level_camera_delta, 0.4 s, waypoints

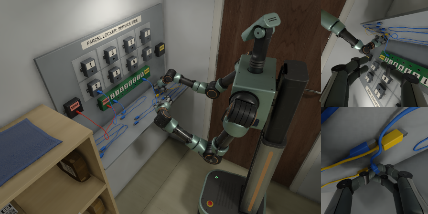R -81 1001 1489, -47 76 44, -84 -24 -48, 0, tips 0 -7 142, 12 13 146, -12 0 141. L -26 821 1091, 1 22 97, -91 41 -8, 26, tips 0 22 145, 12 -22 147, -12 -21 146. Base. Camera 1849, -3 62 78, 100 5 0

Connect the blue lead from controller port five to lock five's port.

R503481499t500507497i500484493m500500501 L500500500t500500500i500500500m500500500 B500500500
